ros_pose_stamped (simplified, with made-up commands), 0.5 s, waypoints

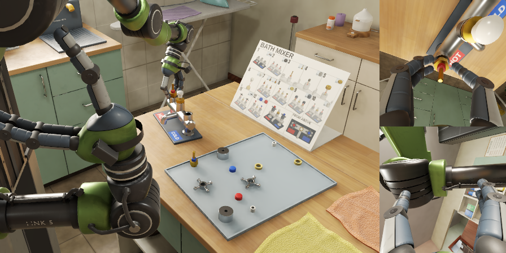R 76 -218 1464, -72 3 69, -69 2 -72, 126, tips 0 -75 146, 12 74 147, -12 74 147. L 305 707 972, 1 2 -100, -66 -75 -2, 34, tips 0 26 145, 12 -25 146, -12 -25 146. Base. Camera 220 -660 1666, 10 84 -53, 99 -11 0
right_pose: {position: {x: 0.0759, y: -0.2179, z: 1.4639}, orientation: {x: -0.283, y: -0.270, z: 0.639, w: 0.662}}
right_gripper: {position: 0.1261}
right_thumb: {thumb_x: 0.0000, thumb_y: -0.0749, thumb_z: 0.1456}
right_index: {index_x: 0.0115, index_y: 0.0737, index_z: 0.1467}
right_middle: {middle_x: -0.0115, middle_y: 0.0737, middle_z: 0.1467}
left_pose: {position: {x: 0.3055, y: 0.7068, z: 0.9722}, orientation: {x: -0.936, y: 0.353, z: -0.002, w: 0.011}}
left_gripper: {position: 0.0339}
left_thumb: {thumb_x: 0.0000, thumb_y: 0.0261, thumb_z: 0.1453}
left_index: {index_x: 0.0115, index_y: -0.0247, index_z: 0.1464}
left_middle: {middle_x: -0.0115, middle_y: -0.0249, middle_z: 0.1461}
base: {forward: 0.0000, left: 0.0000, turn_left: 0.000}

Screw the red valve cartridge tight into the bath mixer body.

right_pose: {position: {x: 0.0761, y: -0.2182, z: 1.4639}, orientation: {x: -0.283, y: -0.270, z: 0.638, w: 0.664}}
right_index: {index_x: 0.0115, index_y: 0.0736, index_z: 0.1468}
right_middle: {middle_x: -0.0115, middle_y: 0.0736, middle_z: 0.1468}
left_pose: {position: {x: 0.3061, y: 0.7063, z: 0.9728}, orientation: {x: -0.930, y: 0.368, z: -0.004, w: 0.010}}
left_gripper: {position: 0.0247}
left_thumb: {thumb_x: 0.0000, thumb_y: 0.0229, thumb_z: 0.1453}
left_index: {index_x: 0.0115, index_y: -0.0227, index_z: 0.1464}
left_middle: {middle_x: -0.0115, middle_y: -0.0228, middle_z: 0.1461}
base: {forward: 0.0001, left: -0.0003, turn_left: 0.000}
